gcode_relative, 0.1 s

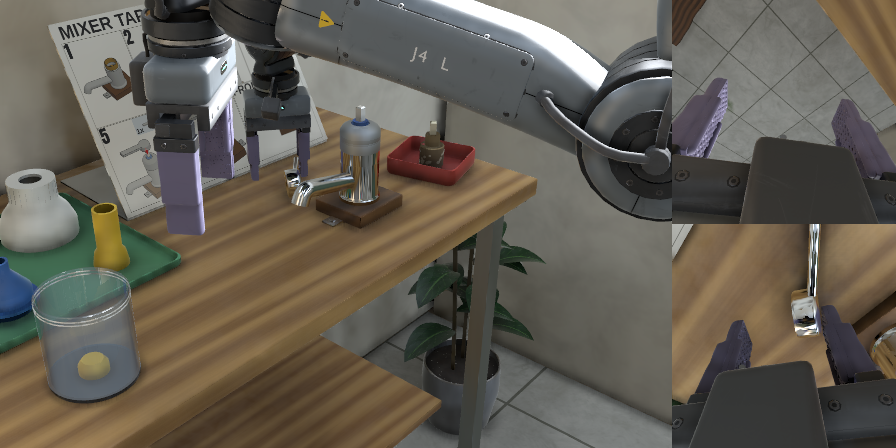R 468 -433 900, 0 -1 -100, -96 -29 0, 64. L 427 114 1134, 0 0 -100, 0 -100 0, 94. Base. Camera 238 740 1453, 11 -87 -48, -99 -12 0

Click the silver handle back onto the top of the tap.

T1 G91 G1 X3.0 Y-0.1 Z0.6 A-0.1 B0.0 C-1.6 S63.6
